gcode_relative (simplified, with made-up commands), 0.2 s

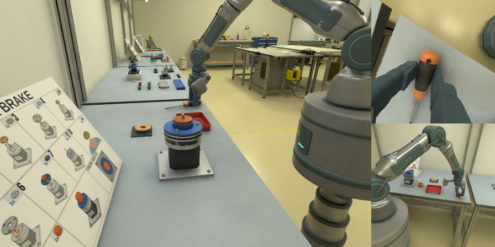R 604 -307 17, 10 -14 -98, -54 82 -18, 31. Base. Camera 437 813 376, 18 -91 -38, -98 -19 0

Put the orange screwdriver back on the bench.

G91 G1 X0.0 Y0.0 Z0.0 A0.0 B0.0 C0.0 S71.2
